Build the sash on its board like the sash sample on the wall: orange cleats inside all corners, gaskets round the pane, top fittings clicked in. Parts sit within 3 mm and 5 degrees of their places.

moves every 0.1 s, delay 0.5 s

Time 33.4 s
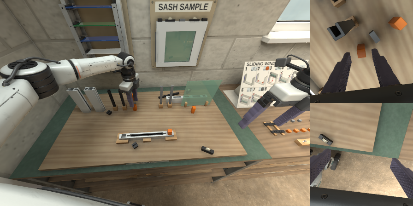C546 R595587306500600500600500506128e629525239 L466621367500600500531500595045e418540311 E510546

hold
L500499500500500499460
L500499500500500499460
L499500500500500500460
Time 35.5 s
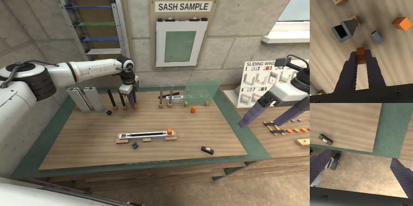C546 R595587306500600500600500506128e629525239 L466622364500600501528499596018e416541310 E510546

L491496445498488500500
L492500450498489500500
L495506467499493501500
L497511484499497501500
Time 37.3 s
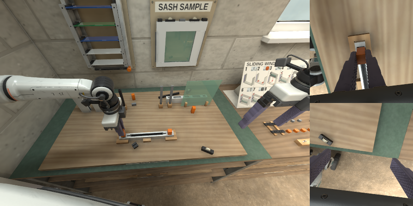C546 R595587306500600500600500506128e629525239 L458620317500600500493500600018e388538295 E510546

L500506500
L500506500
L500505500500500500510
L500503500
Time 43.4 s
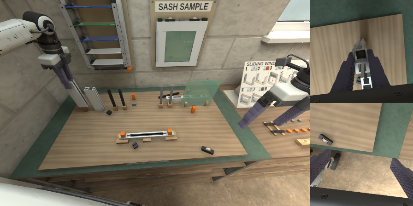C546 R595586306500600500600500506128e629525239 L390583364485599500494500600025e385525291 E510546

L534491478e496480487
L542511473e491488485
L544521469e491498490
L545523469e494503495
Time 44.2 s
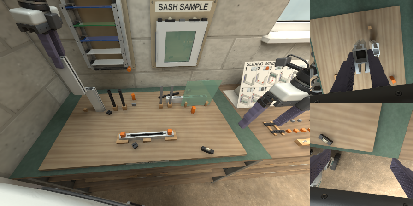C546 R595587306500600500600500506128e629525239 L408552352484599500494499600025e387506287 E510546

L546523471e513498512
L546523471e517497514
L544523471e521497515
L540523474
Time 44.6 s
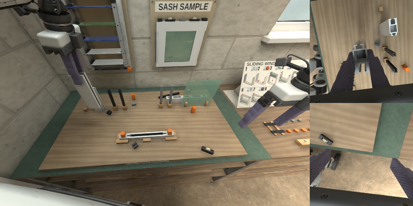C546 R595586306500600500600500506128e629525239 L428562338484599500494499600025e386507286 E510546

L527521483
L513517492
L504510498
L501503500
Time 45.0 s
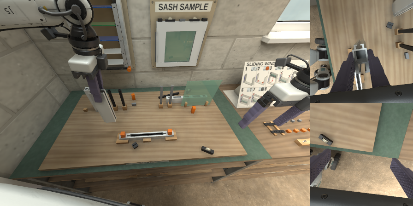C546 R595587306500600500600500506128e629525239 L448573325484599500494499600025e392506291 E510546

hold
hold
L500500501
L500503501
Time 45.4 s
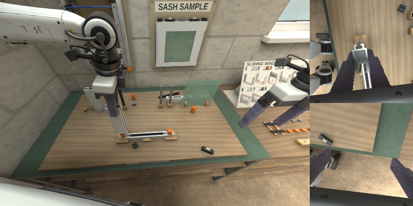C546 R595587306500600500600500506128e629525239 L460581317484599499494500600025e399506296 E510546

L500505501
L500505500
L500504500
L500504500
L500505500
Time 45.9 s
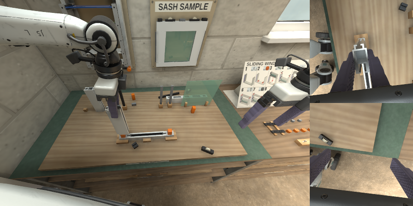C546 R595586306500600500600500506128e629525239 L460582317485599499494500600025e399507296 E510546

L500505500
L500505500
L500504500
L500504500
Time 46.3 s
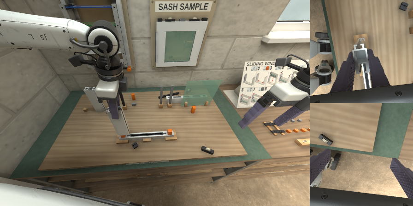C546 R595587306500600500600500506128e629525239 L460585317485599499494500600025e399508297 E510546

L500505500
L500505500
L500505500
L500504500
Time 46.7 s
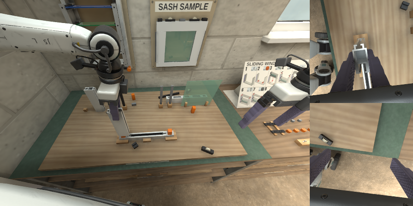C546 R595587306500600500600500506128e629525239 L460587317485599499494500600025e399509297 E510546

L500504500
L501504500500500500510
L501502500500500500509
hold
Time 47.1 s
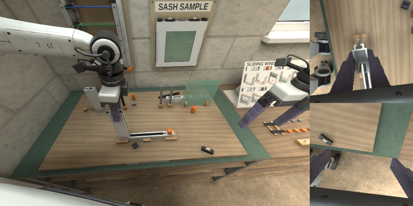C546 R595587306500600500600500506128e629525239 L460589317485599499494500600025e399510298 E510546

hold
hold
hold
hold
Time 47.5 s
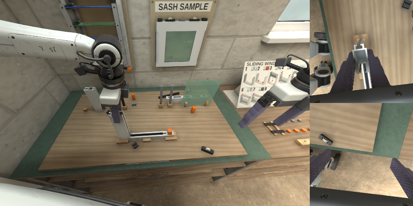C546 R595586306500600500600500506128e629525239 L460591317485599499494500600025e399511298 E510546

hold
L499486500500501500500
L498470502500502500500e498487493
L497459505500504500500e497482490
L495456510500508499504
L490468521499519498500
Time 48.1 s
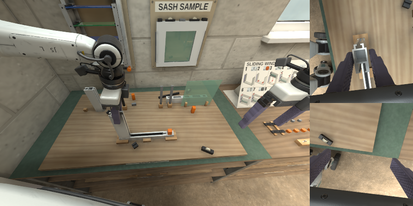C546 R595587306500600500600500506128e629525239 L460591317485599499494500600034e399511298 E510546

L483486532499529498500
L479502539499534499500
L479511541499536499500
L480516541500537499500e492514500
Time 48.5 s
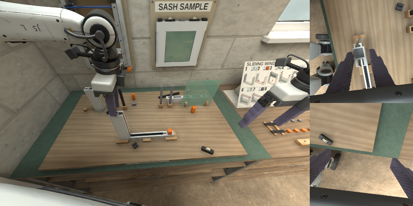C546 R595586306500600500600500506128e629525239 L459577319485599500499499600034e398506296 E510546

L480518541501537499500e493511499
L479517541502536500500e495513501
L479517541502536500500e496514502
L480517541503537501500
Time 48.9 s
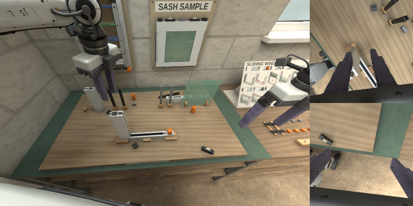C546 R595586306500600500600500506128e629525239 L452573333489599504542501591038e394508294 E510546

L480517539503535501500
L485513531503528501500
L490509521503519501500
L495504511502510501500
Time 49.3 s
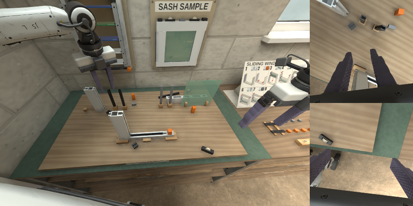C546 R595586306500600500600500506128e629525239 L443580352494599509583500555038e391514294 E510546

hold
hold
hold
L500511499
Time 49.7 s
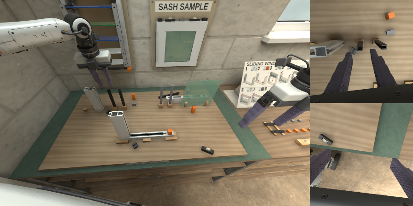C546 R595587306500600500600500506128e629525239 L435587366499599514599499512038e392520296 E510546

L501522500
L501523500500501500500
L500516500
L500508500
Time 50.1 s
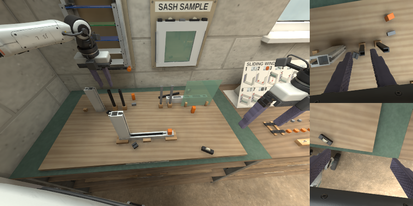C546 R595587306500600500600500506128e629525239 L434587368499599515600500507038e392521296 E510546

hold
L500500500
L500500500500500500462
hold
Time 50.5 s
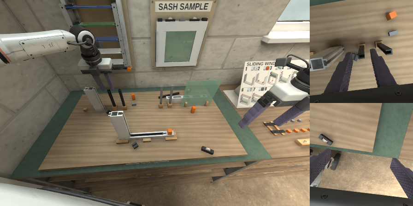C546 R595587306500600500600500506128e629525239 L434595368499599515600500506038e392523297 E510546

hold
hold
hold
hold
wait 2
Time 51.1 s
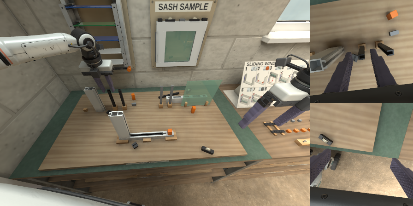C546 R595587306500600500600500506128e629525239 L434596368499599515600500506038e391524297 E510546

L500488500
L500474500
L501461498
L503455494e503480497
L510455484
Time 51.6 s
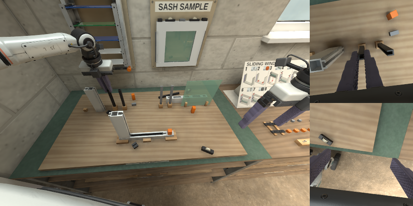C546 R595587306500600500600500506128e629525239 L434596368499599515600500506013e391524297 E510546

L517458472
L520461465
L522463462
L523463461499499500500
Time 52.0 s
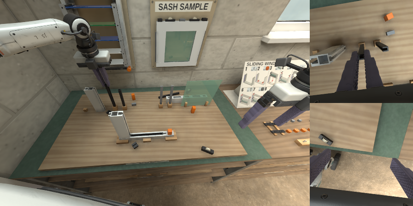C546 R595586306500600500600500506128e629525239 L435584368500599515600500506013e391521296 E510546

L523463461
L524463461e506478494
L524463460
L524463460
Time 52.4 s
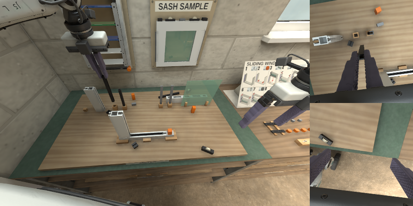C546 R595586306500600500600500506128e629525239 L442565355499599516600500506013e390512293 E510546

L523466462
L522480464
L519496468
L511509481e501497498
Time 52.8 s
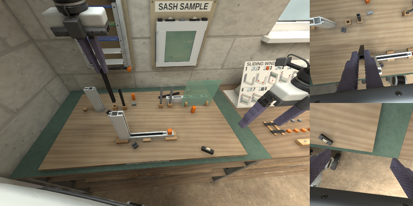C546 R595586306500600500600500506128e629525239 L452548338499599516600500507013e391504290 E510546

L504515493e497502499
L501511499
hold
hold
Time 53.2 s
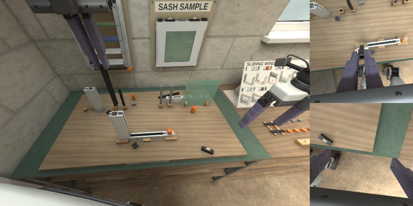C546 R595587306500600500600500506128e629525239 L462537321499599516600500507013e395496288 E510546

L500500500
hold
L500503501
L499505501
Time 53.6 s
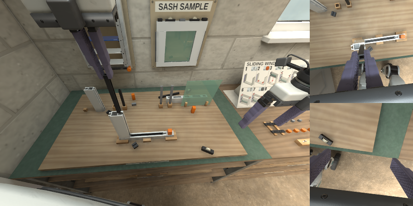C546 R595586306500600500600500506128e629525239 L464541318499599515600500507013e395496287 E510546

L499505500
L500505500
L500505500
L500505500
L500505500
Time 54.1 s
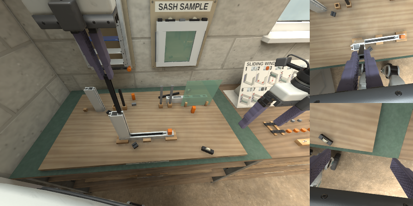C546 R595586306500600500600500506128e629525239 L464542318499599515600500507013e395496288 E510546

L500505500
L500505500
L500505500
L500505500
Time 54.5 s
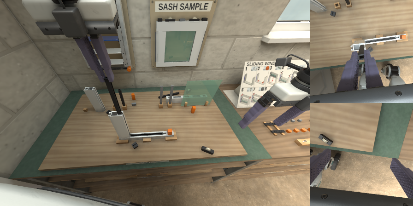C546 R595586306500600500600500506128e629525239 L464544318499599515600500507013e395497288 E510546

L500504500
L500504500
L500505500
L500504500
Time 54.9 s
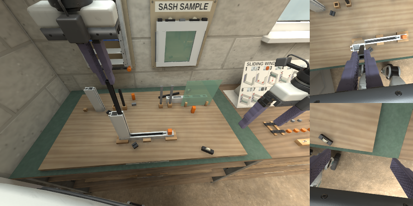C546 R595586306500600500600500506128e629525239 L464547318499599515600500507013e394498288 E510546

hold
hold
L500514499
L500529499e495509502
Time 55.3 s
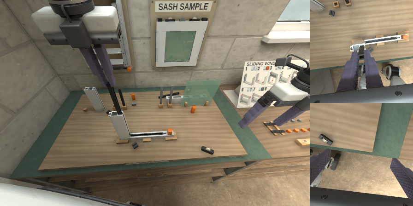C546 R595586306500600500600500506128e629525239 L464549318499599515600500507013e394499288 E510546

L500534500e495510502
L500533500
L500533500
L500533500
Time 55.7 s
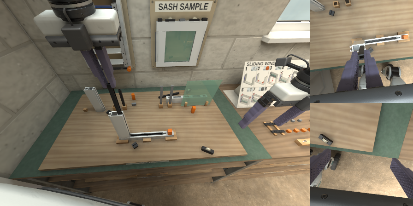C546 R595586306500600500600500506128e629525239 L464550318499599515600500507013e394499289 E510546

L500533500
L500532500
L500524500500500499500e498508502
L500516500500500499510e500504501
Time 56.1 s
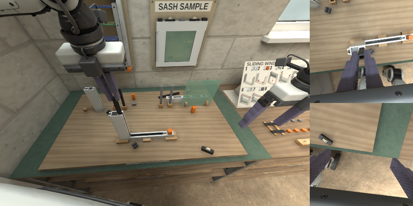C546 R595586306500600500600500506128e629525239 L464565318499599515600500507013e392504290 E510546

L500507499
hold
hold
hold
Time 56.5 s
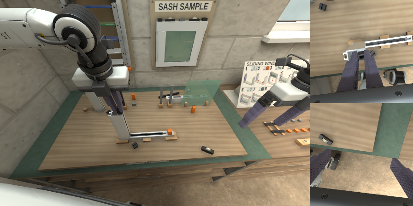C546 R595586306500600500600500506128e629525239 L464579318499599515600500507013e391510292 E510546

hold
L493494507
L485489515501500500540
L474493525502500500540
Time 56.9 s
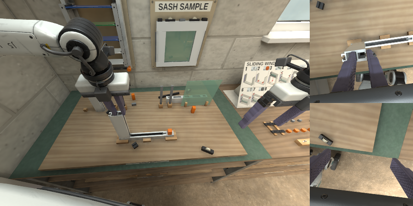C546 R595586306500600500600500506128e629525239 L464582318500599515600499507023e390511292 E510546

L464499534503500501540
L458502538503500501540
L458502539504500501540e483510485
L459503539504499501526e487506487
L459503539504499501500
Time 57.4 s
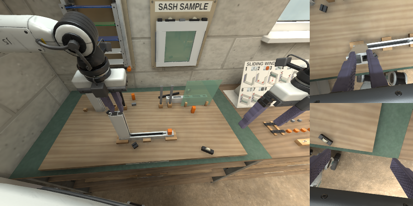C546 R595586306500600500600500506128e629525239 L461580321500599516600499507023e388512291 E510546

L459503539504500501500
L459504539504500501500
L459504539504500501500
L461502538504500501500
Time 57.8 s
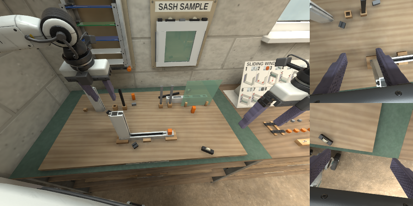C546 R595586306500600500600500506128e629525239 L444580337499598520600499506063e380517284 E510546

L469502529503500500500
L479501520503500500500
L490500510
hold
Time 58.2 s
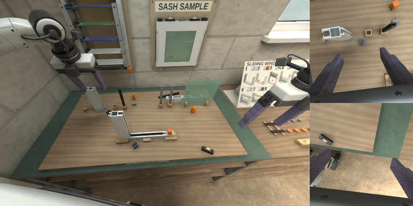C546 R595586306500600500600500506128e629525239 L425581354498597525600500507078e377521281 E510546

L501500501
hold
L500502500
L500512499
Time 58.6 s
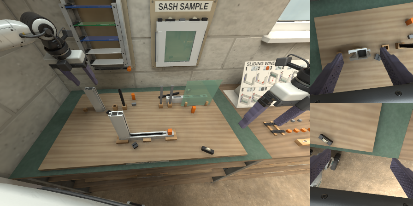C546 R595586306500600500600500506128e629525239 L411583367499596528600500507078e377523282 E510546

L501523499
L501528500e499505500
L500527500e500503501
L500522500501500501500
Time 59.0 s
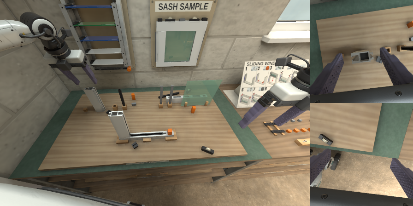C546 R595586306500600500600500506128e629525239 L410582368498596529600500507078e377523282 E510546

L501516500
L500509500
hold
hold
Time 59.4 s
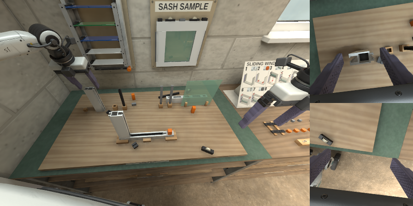C546 R595586306500600500600500506128e629525239 L411591368498596529600500507078e376525282 E510546

L500499500500500500460
L500499500500500500460
L500500500500500500460
L500500500
